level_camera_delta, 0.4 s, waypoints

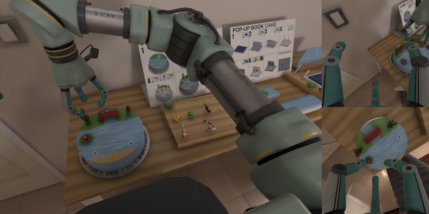R -208 325 322, 1 100 0, 65 -1 -76, 48, tips 0 -32 146, 28 16 147, -27 16 146. L -416 242 242, 19 46 87, 96 -28 -6, 142, tips 0 82 147, 71 -41 147, -71 -41 147. Base. Head -19 46. Camera 551, 0 72 69, 100 0 0

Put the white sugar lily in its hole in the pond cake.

R601501571500515500501i500500500m500500500 L500500500500500500500 B500500500
